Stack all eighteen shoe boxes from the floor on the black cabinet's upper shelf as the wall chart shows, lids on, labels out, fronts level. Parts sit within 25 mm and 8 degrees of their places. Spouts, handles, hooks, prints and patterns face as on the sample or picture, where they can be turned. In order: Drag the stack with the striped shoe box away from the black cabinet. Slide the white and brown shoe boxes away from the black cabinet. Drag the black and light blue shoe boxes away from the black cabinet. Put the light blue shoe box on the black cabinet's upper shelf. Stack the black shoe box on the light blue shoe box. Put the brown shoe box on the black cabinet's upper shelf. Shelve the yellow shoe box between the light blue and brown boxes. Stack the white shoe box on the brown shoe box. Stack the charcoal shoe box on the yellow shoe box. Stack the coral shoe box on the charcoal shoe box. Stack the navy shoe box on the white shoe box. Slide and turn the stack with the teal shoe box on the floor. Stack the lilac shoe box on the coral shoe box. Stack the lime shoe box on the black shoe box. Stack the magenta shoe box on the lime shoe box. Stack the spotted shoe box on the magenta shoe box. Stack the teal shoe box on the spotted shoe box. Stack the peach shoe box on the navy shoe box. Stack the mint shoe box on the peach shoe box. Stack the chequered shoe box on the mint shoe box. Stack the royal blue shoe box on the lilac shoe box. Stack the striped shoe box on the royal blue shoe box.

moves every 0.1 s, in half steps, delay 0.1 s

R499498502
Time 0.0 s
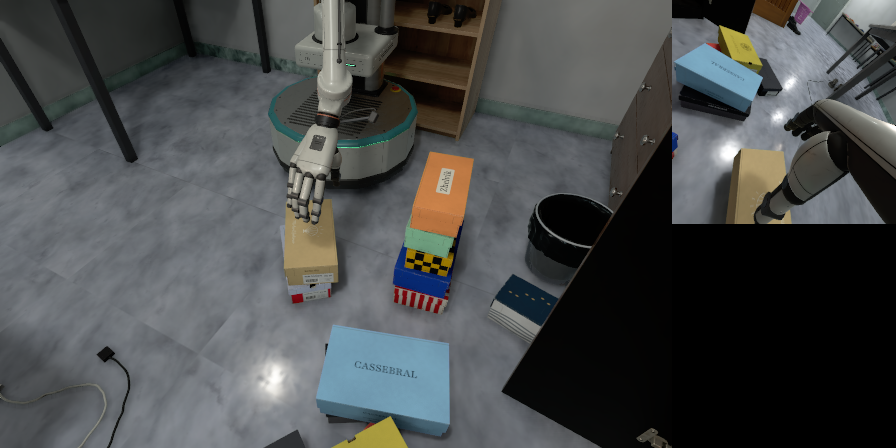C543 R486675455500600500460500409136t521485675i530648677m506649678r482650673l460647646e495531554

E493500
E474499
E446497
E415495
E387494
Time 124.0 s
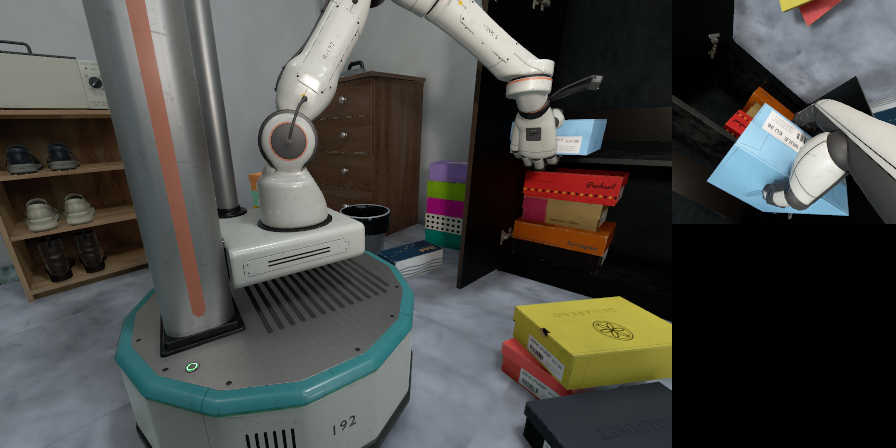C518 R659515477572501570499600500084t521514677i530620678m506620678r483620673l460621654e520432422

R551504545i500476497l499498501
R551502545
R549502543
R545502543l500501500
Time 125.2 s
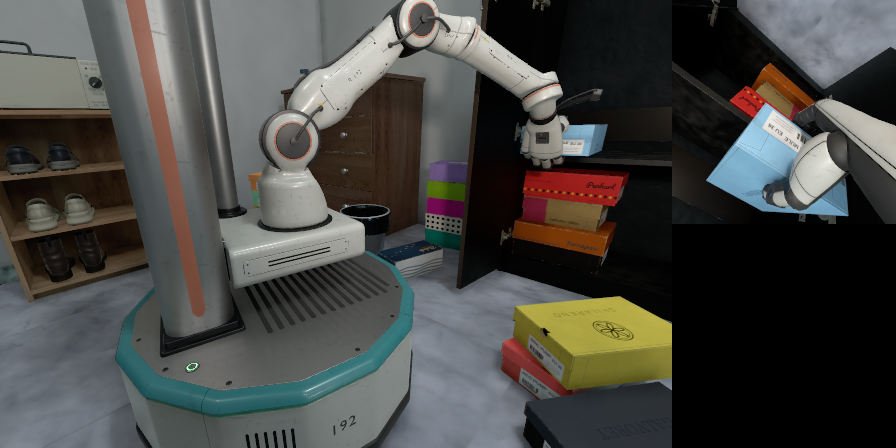C518 R684519505572501570499600500084t521514677i530619678m506620678r483620673l459622655e540452436

R507500509
R504498504
hold
R500496500
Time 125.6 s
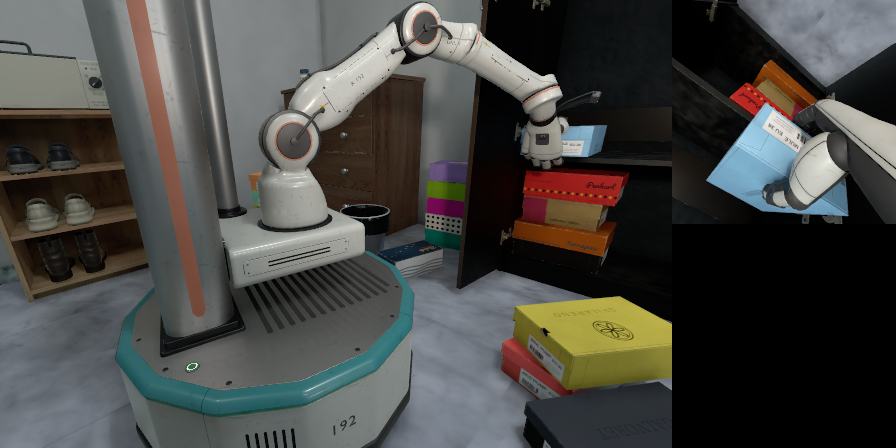C518 R685520508572501570499600500084t521514677i530619678m506620678r483620673l459622655e542455437

hold
R500496500r500494500l501500500
R500502500
R500506500
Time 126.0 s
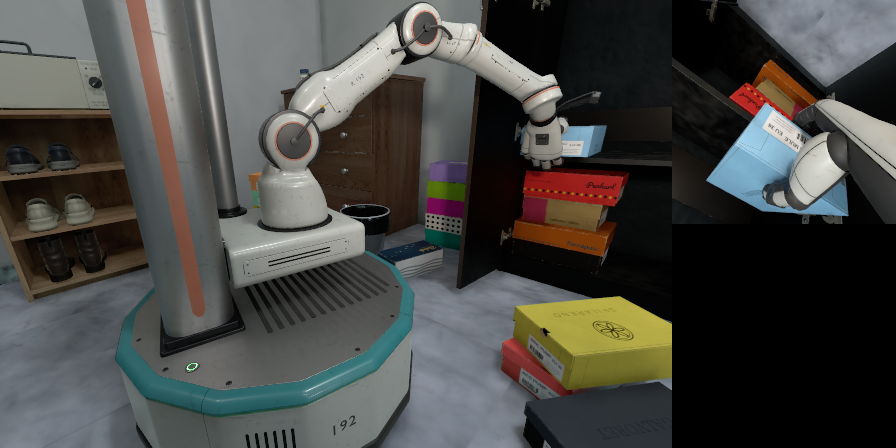C518 R685520508572500570499600500084t521514677i530619678m506620678r483620673l460622655e542455437

R500508500
R500506500
R498508500
R498510500
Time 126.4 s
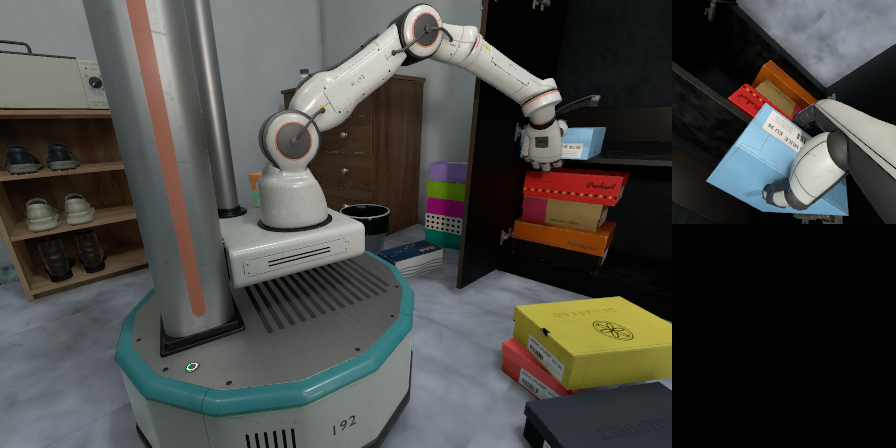C518 R686522508572500570500600500084t521514677i530619678m506620678r482620673l460623655e542456437

R498510500
R498496498500500500500
hold
Rt500543492i499478498m501489498l500497501
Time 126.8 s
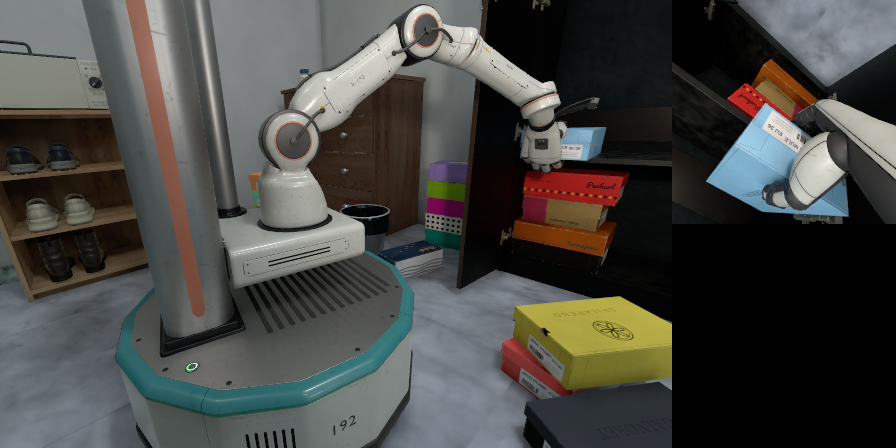C518 R686523508572499570501600501084t521513677i530619678m506619678r482619673l460623655e543456437

hold
hold
hold
R498498500498500502500t500524498i500488500m500493500r500497500l500499500
Rt500502500i500499500m500499500r500499500l500499500
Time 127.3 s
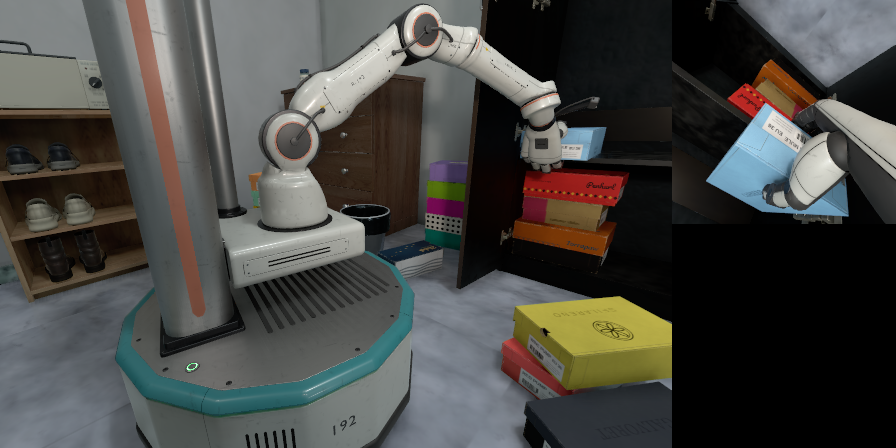C518 R686523508572499570501600500084t521513677i530619678m506620678r482619673l460622655e542456437

R498498500t500499500i500501500m500501500r500501500l500501500
Rt500499500i500501500m500501500r500502500l501500500
Rt500499500i500502500m500502500r500503500l501499501
Rt500498500i500502500m500503500r500503500l500501501
Rt499492500i500507500m500508500r500507500l500507499
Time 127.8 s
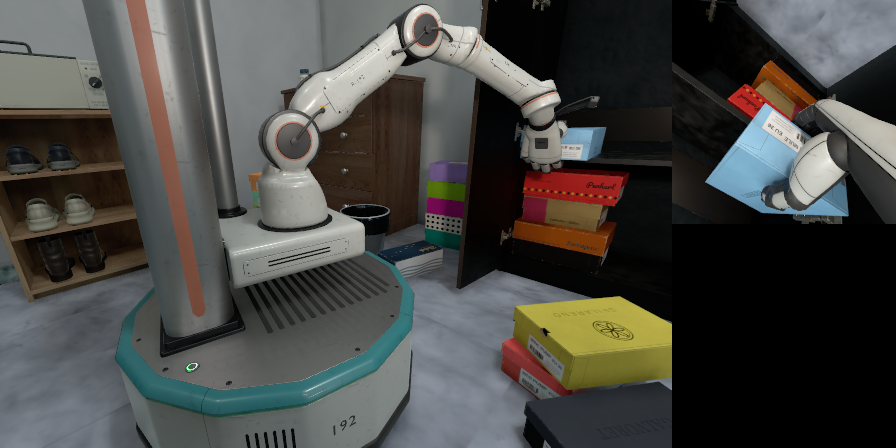C518 R685523508572500570500600500089t522510677i530621678m506622678r482622673l461623655e542456438

Rt499487499i500512500m500512500r500512500l501509497
Rt500485500i500515500m500515500r500515500l501511496
Rt500489500i500512500m500512500r500513499l500516493
Ri500506500m500506500r500507499l499509496
